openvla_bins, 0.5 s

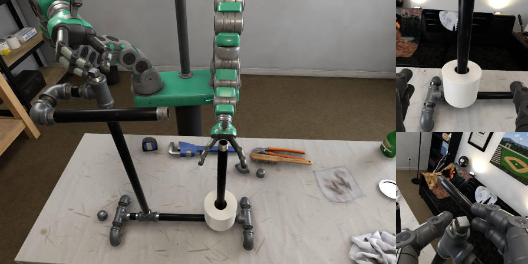R -210 -132 518, 55 77 -33, -68 18 -71, 24, tips 0 -21 146, 12 20 146, -12 21 147. L 85 106 895, -7 91 -40, -99 -4 10, 126, tips 0 75 146, 12 -74 147, -12 -74 147. Camera 925, -4 -72 -70

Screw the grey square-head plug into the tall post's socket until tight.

127 129 128 127 80 81 17 128 135 128 128 122 129 128 121 128 128 128 128 128 128 128 255 128 128 128 128 128 128 128 128 128
